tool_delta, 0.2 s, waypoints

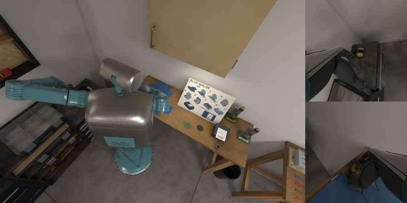R -85 1150 980, 0 100 0, 26 0 96, 13, tips 18 27 106, 18 65 108, 7 43 70. L -671 958 734, 3 98 -17, 22 -17 -96, 96, tips 15 12 123, 21 -106 124, 4 -106 125. Base. Camera 1149, 3 82 57, 100 -4 0

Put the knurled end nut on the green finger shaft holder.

R500500498500500500487t500507497i502490496m500500497 B500500500
